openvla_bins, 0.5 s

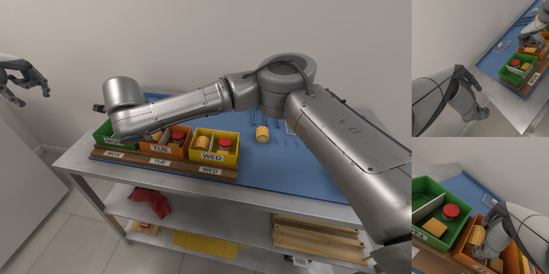R -177 -11 617, 0 74 67, 21 -66 72, 30, tips 13 17 134, 17 79 135, 7 49 68, -11 46 60. L -503 -116 517, 0 74 67, -50 58 -64, 28, tips 14 -20 134, 16 -82 135, 7 -47 80, -11 -44 71. Base. Head 0 42. Camera 485, 0 -74 -67

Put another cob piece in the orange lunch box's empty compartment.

128 128 128 128 128 128 79 130 121 129 127 136 129 128 128 128 128 128 128 128 128 128 128 128 128 69 128 128 128 128 128 128 128 128 128 128 128 128 128 128 128 128 128
